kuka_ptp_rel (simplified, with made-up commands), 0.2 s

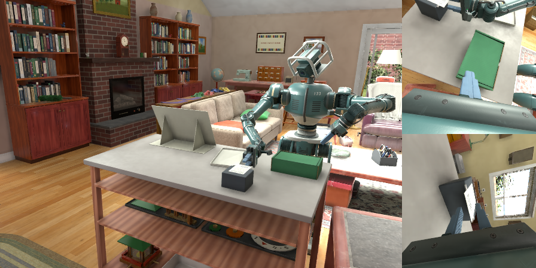R joints 63 20 -80 54 -24 -37 11, 769 -176 77, 98 -5 -17, 17 0 98, 30. L joints 100 42 -102 74 131 -66 -59, 573 159 194, 7 -60 -79, -99 -13 1, 0. Torso joints 356. Base. Camera 2139 258 608, -86 -43 -26, -45 89 2

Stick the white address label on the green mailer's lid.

R: PTP_REL {A1 0.22, A2 -0.89, A3 0.13, A4 -1.91, A5 -0.41, A6 0.99, A7 0.40}
